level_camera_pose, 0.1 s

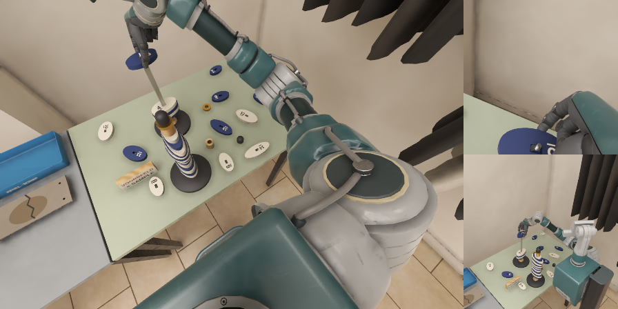R -247 337 472, -24 96 -14, -51 -1 86, 31, tips 15 15 124, 16 76 125, 7 45 63, -10 43 56, -22 42 51. Base. Head -34 63. Camera 653, 0 89 45, 100 0 0
R438584368476596486449499586031t500500500i500500500m500500500r500500500l500500500 B500500500 E500500

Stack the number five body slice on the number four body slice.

R438589368466592481449499586016t502522496i501479496r500499500
